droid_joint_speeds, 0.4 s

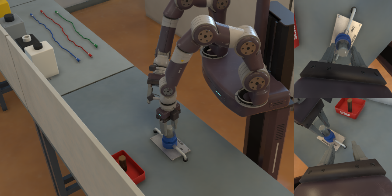R joints -1 -3 66 102 108 42 19, 397 -45 961, 38 64 -67, 86 -51 0, 54. L joints -15 16 41 100 1 23 130, 385 101 917, 0 -1 -100, -90 -44 0, 50. Torso joints 743. Base. Camera 759 1354 2082, -18 -78 -60, -96 27 -7

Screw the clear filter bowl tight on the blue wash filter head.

[0.00, 0.00, 0.00, 0.00, 0.00, 0.00, 0.00, 0.42, -0.02, 0.01, -0.01, 0.01, -0.04, 0.00, -2.02, 0.57, 0.000, 0.000, 0.000, 0.000]
